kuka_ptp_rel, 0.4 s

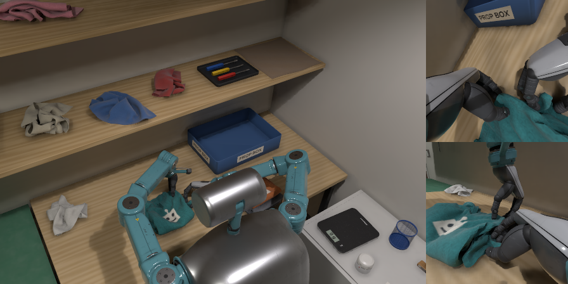R joints 102 52 -110 117 39 -21 91, 518 -71 18, -6 60 -80, 94 30 16, 21, tips 15 28 124, 21 63 125, 4 64 125. L joints 104 2 -92 61 82 -73 35, 598 -34 37, -29 14 -95, -85 41 32, 31, tips 15 -23 125, 21 -68 126, 4 -69 125. Torso joints 199. Base. Camera -443 471 1311, 63 -43 -65, -53 -85 4

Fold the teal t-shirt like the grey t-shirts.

R: PTP_REL {A1 0.34, A2 0.23, A3 -0.30, A4 0.00, A5 0.39, A6 0.28, A7 -0.31}
R: GRIP(6.2)
R: SET_thumb({thumb_x 0.3, thumb_y 5.7, thumb_z 0.0})
R: SET_index({index_x 0.0, index_y -6.7, index_z 0.1})
R: SET_middle({middle_x 0.1, middle_y -6.0, middle_z 0.3})
L: PTP_REL {A1 -0.36, A2 0.09, A3 -0.12, A4 0.15, A5 -0.29, A6 0.28, A7 0.12}
L: GRIP(14.1)
L: SET_thumb({thumb_x 0.1, thumb_y -6.0, thumb_z 0.1})
L: SET_index({index_x 0.0, index_y 8.9, index_z 0.1})
L: SET_middle({middle_x 0.0, middle_y 6.4, middle_z 0.0})
